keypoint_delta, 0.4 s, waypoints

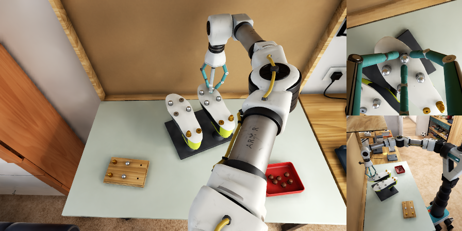R 129 670 672, 0 100 0, 70 0 -72, 26, tips 0 -19 199, 17 10 200, -17 10 199. Camera 852, -6 79 61, 100 7 0

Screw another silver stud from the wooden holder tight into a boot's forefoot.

R500500500498501471502501529t500507500i494496500m505497500
